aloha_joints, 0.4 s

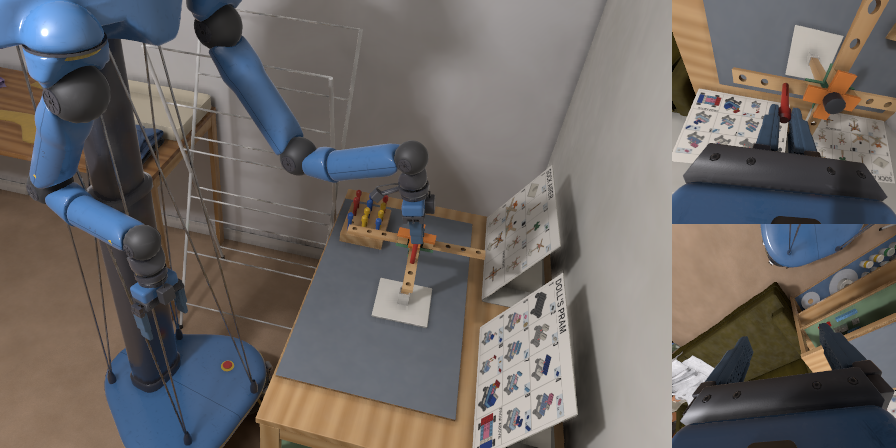R joints 8 -40 136 0 -88 0, 224 -236 973, 14 -2 -99, 14 99 0, 94. L joints -4 36 81 -6 -106 17, 665 192 1124, 20 8 -98, -26 97 2, 18. Torso joints 835. Base. Camera 927 -877 2004, -32 71 -63, 88 46 7
[-0.076, 0.632, 1.419, -0.097, -1.852, 0.299, 0.19, 0.137, -0.697, 2.374, -0.002, -1.538, 0.005, 1.00, 0.835, 0.000, 0.000, 0.000]

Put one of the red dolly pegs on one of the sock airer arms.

[-0.072, 0.601, 1.341, -0.091, -1.751, 0.306, 0.01, 0.129, -0.692, 2.373, -0.004, -1.545, 0.012, 1.00, 0.835, 0.000, 0.000, 0.000]
